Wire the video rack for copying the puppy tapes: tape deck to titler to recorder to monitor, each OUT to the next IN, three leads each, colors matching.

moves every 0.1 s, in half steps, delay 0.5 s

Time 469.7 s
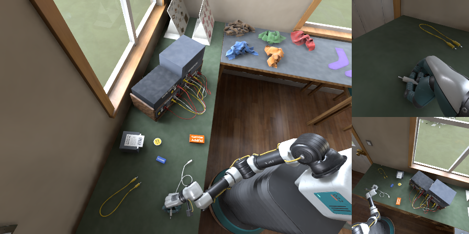C561 R500765242495587450400500509000t518535605i519556607m507544569r490540561l479540555e601722296

R518400544502530517500t501503499i501495498r499501499l500501499
R521390550499532520500t501504498i501494497
R520390552497532522500t501505497i501493496r499501499l500501499
R520390554495532521500t500506497r500502499
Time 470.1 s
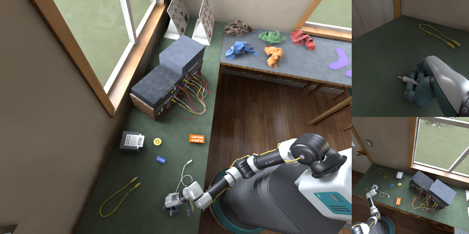C561 R500764243495587451400500510000t518535605i519556607m507544565r490540558l479540553e601723297

R520394554495530519500t501507497i502492496
R519394556495528519500t501508497i501491495
R519394556495528519500t501509496i501490495
R521396557495528519500
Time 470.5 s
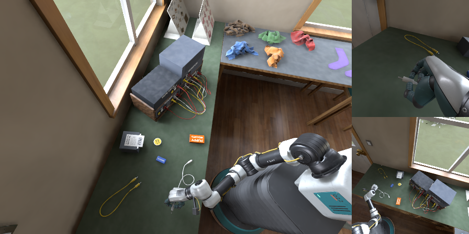C561 R502747251478586455404489527001t518535606i519556608m507545563r490542557l478541551e608725301

R521396559498528518500
R523398559500530516500
R521396559501532515500
R521396557501532515500
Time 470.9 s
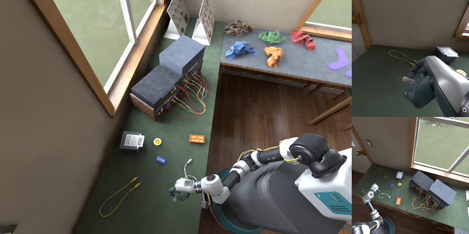C561 R505725263455579459415477548001t518535606i519556608m507545563r490543556l478542551e611725309

R519396556501532513500
R521398557501534513500
R519398556501536513500
R520398554501536513500
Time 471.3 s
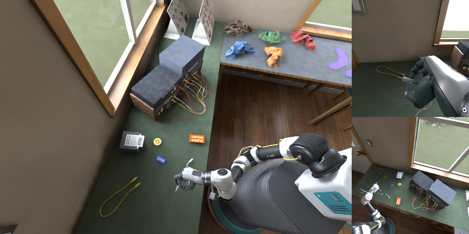C561 R508708273441573466427470561001t518535606i520556608m507545563r490543556l478542551e610724313

R518394552501536515500
R518392546501536515500
R517390541501536515500
R514386534501534515500
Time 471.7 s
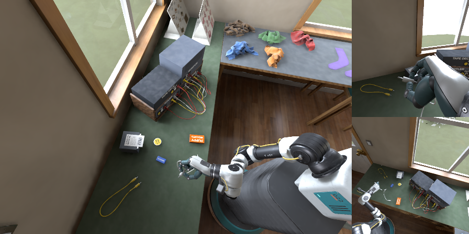C561 R511688285429567480445464575001t518535606i520556608m507545563r490543556l478542551e602722313

R511384530500532516500
R509382521498530518500t502506498i501493496
R505380512494526517500t502503499i500495497
R495382497492520517500
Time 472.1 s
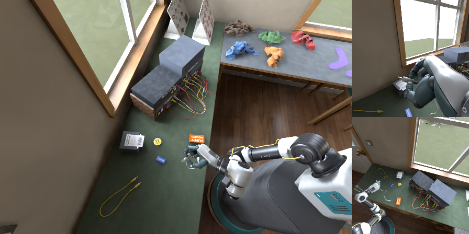C561 R514668296420560498467460586001t518535606i520556608m507545563r490543556l478542551e590717307

R480386481490512514500t501505498
R458404463491506510500i501494497
R440422450492500506500t500507497i501493496
R435450445493498504500t501508497
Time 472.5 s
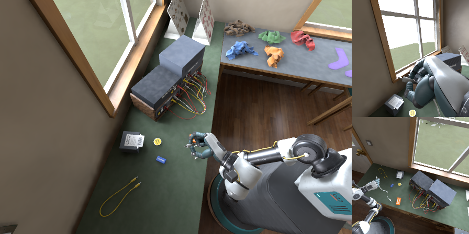C561 R516647303416552515491459591001t518535606i520556608m507545563r490543556l478542551e574706296

R441470448493496504500t501509496i502492495
R456486460493496504500t501510496i502491495
R469492474493498504500
R485496486t501508496i501492495
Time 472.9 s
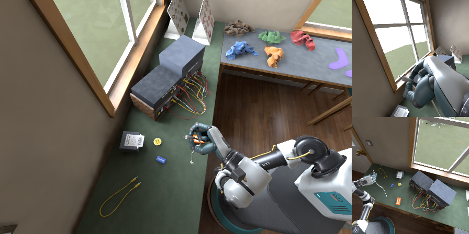C561 R512626301414546520503464593001t519534607i519556608m507545563r490543556l478542551e563690279

Rt501504498i500494497
R504496499500498502500i500495497
Rm500500501
R504496499t501504498l500500501
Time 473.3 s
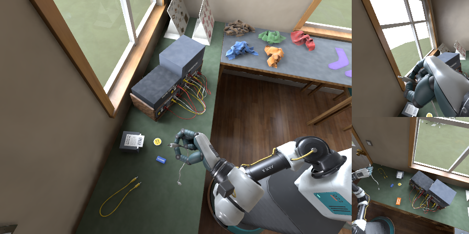C561 R499619290412545517502469595001t518535606i519556608m507545563r490543556l478542551e561681268

Rr500500501 B502499495
B505496481
B511491462
B515487447
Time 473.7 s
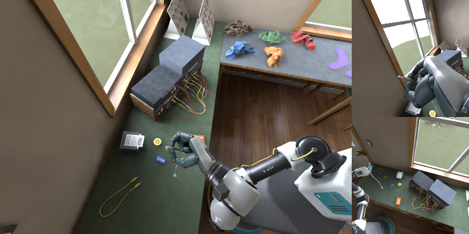C561 R497619289412544516502471596001t518534606i519556608m507545563r490543556l478542551e561681268

B517486442
B515487446
B511491459
B505495479
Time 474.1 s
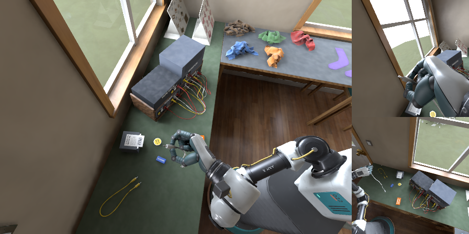C561 R498619292412544517504471596001t519534606i519556608m507545563r490543557l478542552e560681270

hold
hold
hold
hold
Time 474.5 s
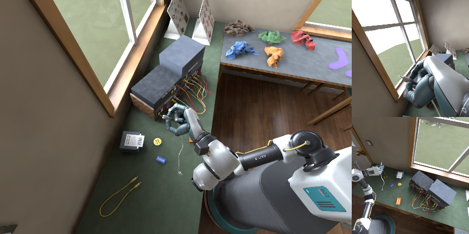C561 R494620319416544530519471594001t519534606i519556608m507545563r490543557l478542552e554681287

hold
hold
hold
hold
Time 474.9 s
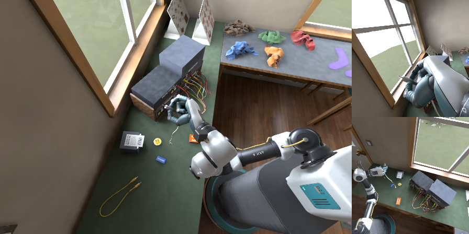C561 R496619324417544533522471593001t519534606i519556608m507545563r490543557l478542552e553681290

hold
hold
hold
hold
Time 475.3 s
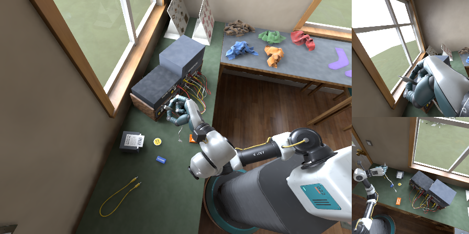C561 R495619324417544533522471593001t519534606i519556608m507545563r490543557l478542552e553681291

hold
hold
hold
hold
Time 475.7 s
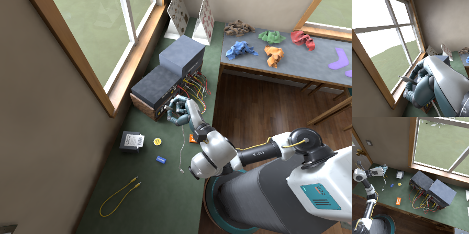C561 R496619324417544533522471593001t519534606i519556608m507545563r490543557l478542552e553681290

hold
hold
hold
hold
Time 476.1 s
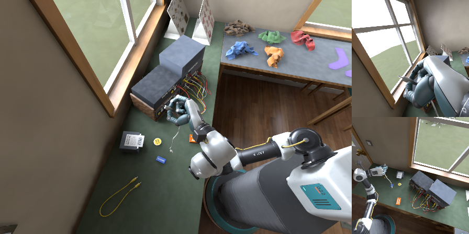C561 R495619324417544534522471593001t519534606i519556608m507545563r490543557l478542552e553681290

Rt499504498i501495497
hold
hold
hold
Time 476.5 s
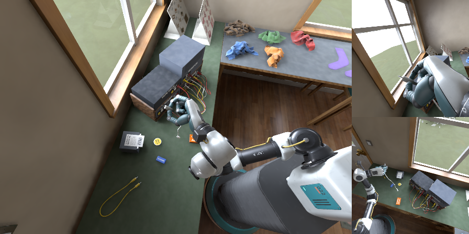C561 R495619324417544533522471593001t519534606i519556608m507545563r490543557l478542552e553681290

hold
hold
hold
hold
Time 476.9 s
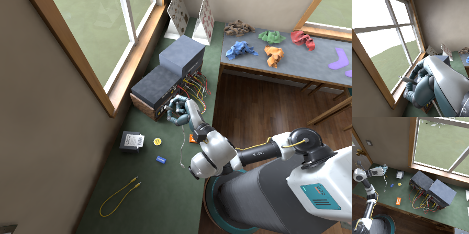C561 R495619324417544533522471593001t518534606i519556608m507545563r490543557l478542552e553681290

hold
hold
hold
hold
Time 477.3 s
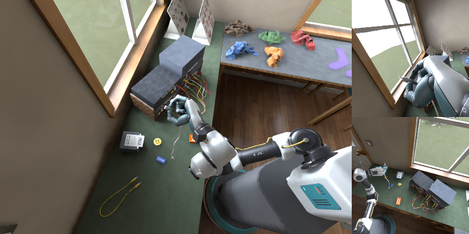C561 R495619324417544533522471593001t518534606i519556608m507545563r490543557l478542552e553681290

R500498498
R486504500508500504500
R470514505516500510500
R455536525526502515500
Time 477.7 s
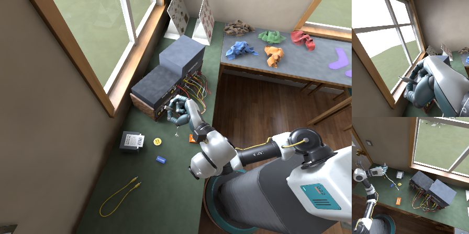C561 R495619324417544533522471593001t518534606i519556608m507545563r490543557l478542552e553681290

R453556549532506517500
R476568573532512517500
R511566588525518519500
R541562595522520517500
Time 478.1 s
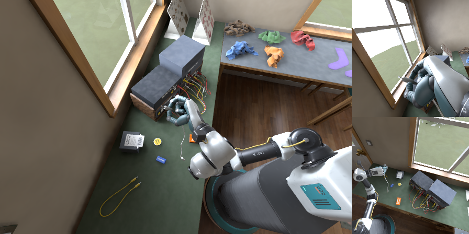C561 R494619324416543534522470593001t518534606i519556608m507545563r490543557l478542552e554682291

R553558594520522515500
R557556592520524511500t501504499
R555556590522526509500t501505498i501494496r500500499
R555558588526528507500t501507497i501493496l501500499
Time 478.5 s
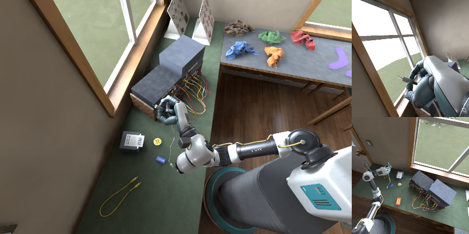C561 R486629333414528544529456585001t518534606i519556608m507545563r490543557l478542552e560694306

R552558584530528507500i502492496m500500499
R550556579532528507500t501509496i502491495
R548554575534526505500t501510496
R546554571536524505500i501491494
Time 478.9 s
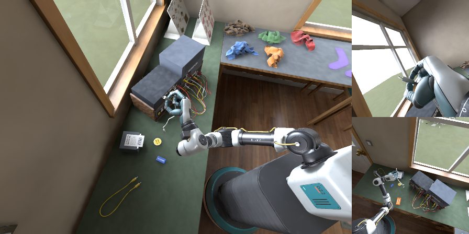C561 R494640352419512558545449573001t518534606i519556608m507545563r490543557l478542552e573701334

R546558573538520503500
R546568575538516499500t502508496i501492495
R548574579536512495500t502509496i502491495
R548582577528508489500
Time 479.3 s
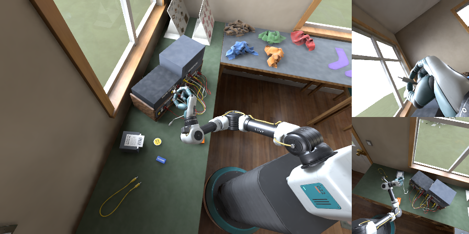C561 R505651369431496572559439553001t518534606i519555608m507545563r490543556l478542551e588696357

R548588573517504482500
R544592565499502478500i501491494
R540594559483504477500
R533588549471508479500
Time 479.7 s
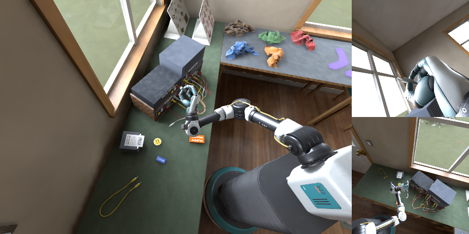C561 R513662384441475577566430528001t518534606i519555608m507545563r490543556l478542551e597688369

R525582539465512481500
R519572531462516483500
R515564524460518485500
R507556522460518487500i502492495
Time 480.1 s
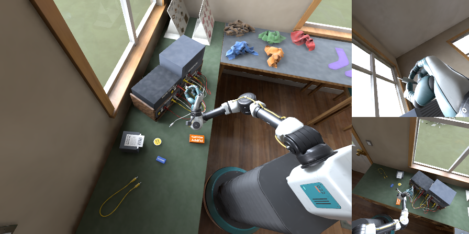C561 R522679398440471575559421517001t518534606i519555608m507545563r490543556l478542551e606685375

R499552520460516487500t502507497i502493496
R491546522462516487500t501504498i501495497
R485542520462518489500
R479536521460518489500
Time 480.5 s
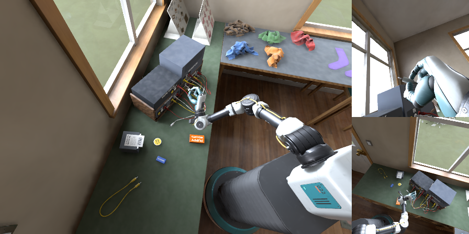C561 R528697407444495582551419530001t518534606i519555608m507545563r490543556l478542551e612688374

R475534519460518491500t501506498
R473528519460516491500t501505498
R475526519460516491500t501504498i501496497
R475522517460516493500t501505498i501495497
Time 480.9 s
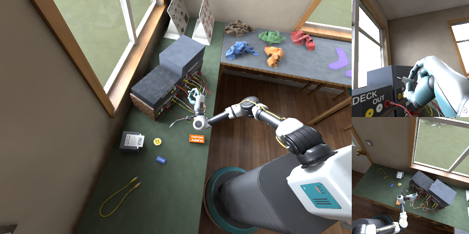C561 R529709412454521586548425545001t518534607i520556608m507545563r490543556l478542551e611691372

R475522517460516493500t501506498i501494497
R476520515460516495500t501507497i501493496
R478518515460514495500t501506498i501494497
R482514511464512497500t501507497
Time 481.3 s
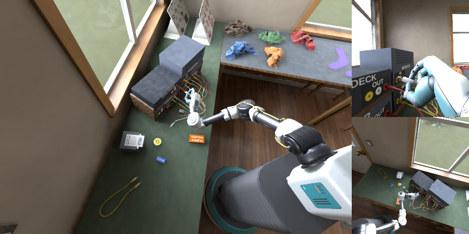C561 R525717416466546582550435557001t518534607i519556608m507545563r490543556l478542551e605693369

R488510510470510497500t501504498i501496497
R492506506476508499500
R496502504484504500500m500500501
R498500500492502502500i501495498l500500501
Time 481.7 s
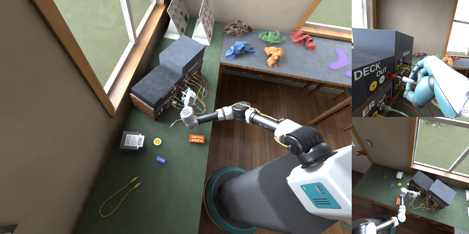C561 R520723420477568570554449567001t518534607i519556608m507545563r490543556l478542551e597693366

Rt500504498
R502496498
hold
hold
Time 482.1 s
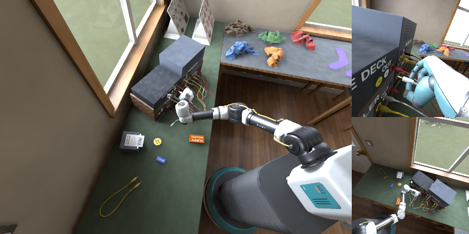C561 R517727421483581555558463573002t519534607i519556608m507545563r490543556l478542551e591691364

hold
R496496506500500498500
R488494514500498498500
R481494517498498498500
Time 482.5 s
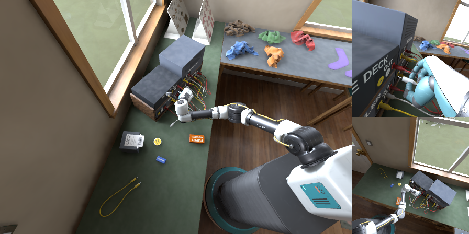C561 R517728422482583552559466574002t518534607i519556608m507545563r490543556l478542551e590691363

R481494517
R486496514500498498500
R490496510
R492496506
R494496504
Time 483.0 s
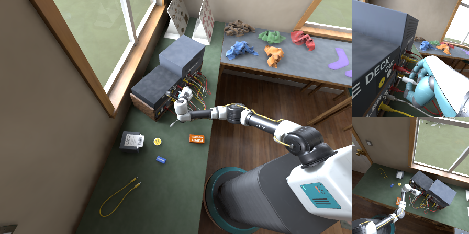C561 R515728423483584552558466574002t518534606i519556608m507545563r490543556l478542552e588691362

R498496502
hold
hold
hold
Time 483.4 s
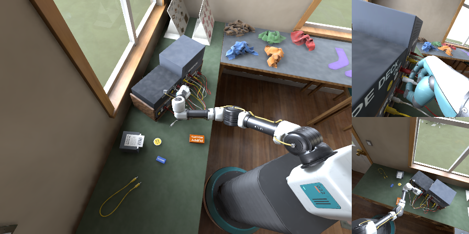C561 R512728426484584552557465575002t518534606i519556608m507545563r490543556l478542552e583691358

R506494494
R510494492
R514496490
R514496490
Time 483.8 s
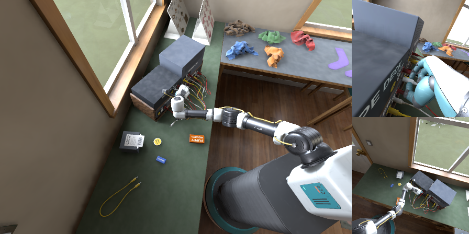C561 R511728427484584552557465575001t518534606i519556608m507545563r490543556l478542552e581691356

hold
hold
hold
R500498504498500500500
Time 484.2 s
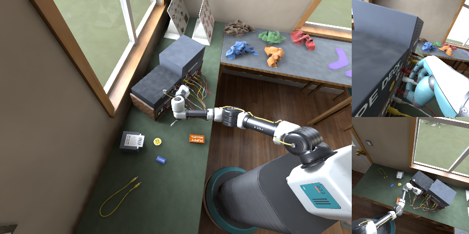C561 R511727426483584552557465575001t518534606i519556608m507545563r490543556l478542552e582691357

R498498508
R496498508
R494496506
hold
hold
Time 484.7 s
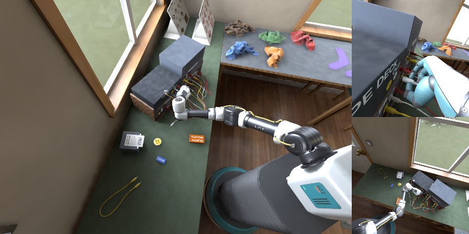C561 R513727426483584552557465575001t518534606i519556608m507545563r490543556l478542552e584691359

Rt502505498i501494497
Rt502506497
Rt502507497i501493496l500500499
R502496498t502509496i502491495m500500499
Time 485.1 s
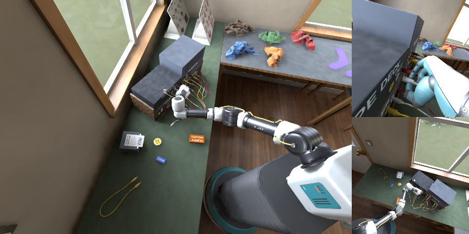C561 R512728427484585551557466575001t518534606i519556608m507545563r490543556l478542552e582691357

R508496494
R510494492t502509496
R512494490t501508497i500492495
R510494492t501505498i499494496
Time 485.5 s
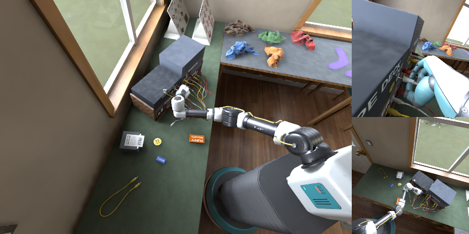C561 R511728427484584551557466575001t518534606i519556608m507545563r490543556l478542552e582691357

R508496494t501504499i500495498
Ri501496498m500500501
Rl501500501
hold
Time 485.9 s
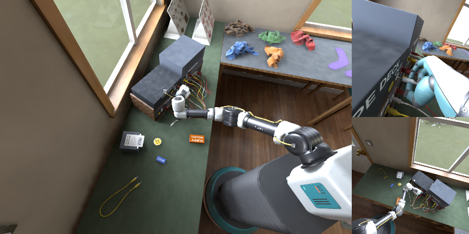C561 R512728427483584551557466575001t518534606i520556608m507545563r490543556l478542551e584691359

R502494498
R496490498498498500500
R490486498498496500500
R488488500
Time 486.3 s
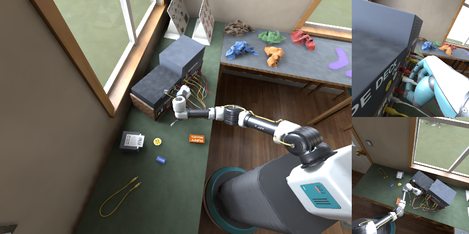C561 R513728426483584551557466575002t519534607i519556608m507545563r490543556l478542551e585691360

R492492502
hold
R500496500t501505498i501495497
Rt501506497i501494497
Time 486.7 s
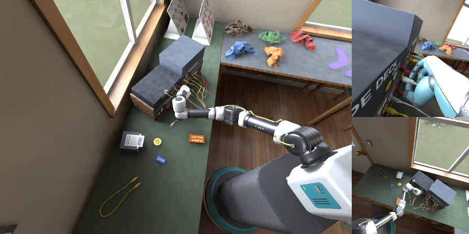C561 R513728426483585551556466575002t519534607i519556608m507545563r490543556l478542551e584691359

Rt501507496i501493496
Rt501508496m500500499
R502496498t502509496i502491495
R506494494t502509496l500500499
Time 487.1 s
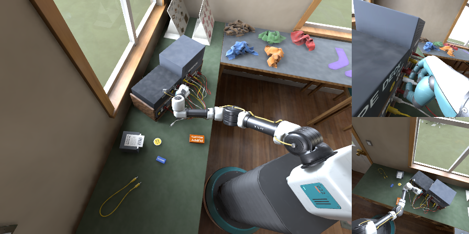C561 R511727426483585550555467576002t518534607i519556608m507545563r490543556l478542551e583691358

R510494492
R512494490t501508496i501492495
R512496490t501505498i500495497
Rt501504498
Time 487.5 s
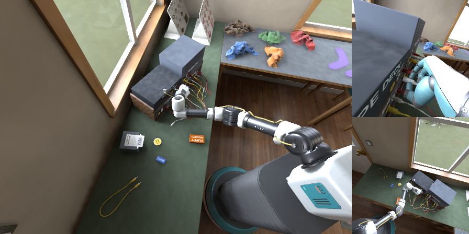C561 R511727426483585550555467576001t518534606i519556608m507545563r490543556l478542551e582691358

Rm500500501l500500501
Ri500496497
hold
hold
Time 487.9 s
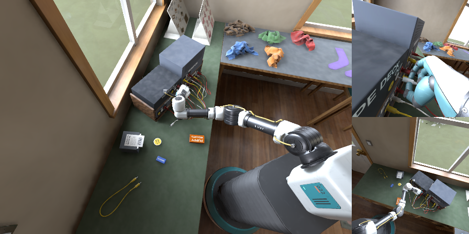C561 R512727426482585550555467576001t519534606i520556608m507545563r490543556l478542551e584691360

hold
R502502508
R501508518
R497508518500502498500
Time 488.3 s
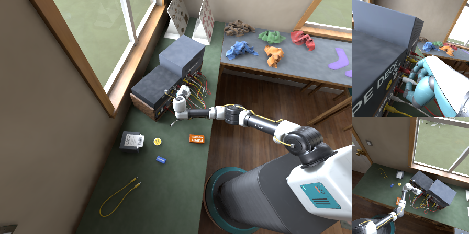C561 R512727425483585550555466576001t519534606i519556608m507545563r490543556l478542551e585690361

R496502510
hold
Rt500505498i501494497
R500498500t500506498
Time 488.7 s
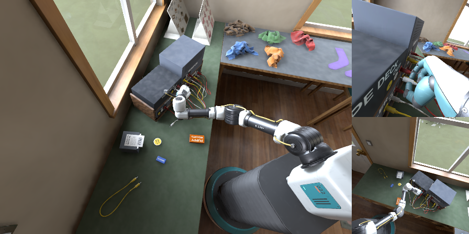C561 R512727426483585550555467576001t519534606i519556608m507545563r490543556l478542551e585690360

Rt501507497i502493496l501500500
Rt501508497i501492496m500500499
Rt502509496i502491495
R502498496
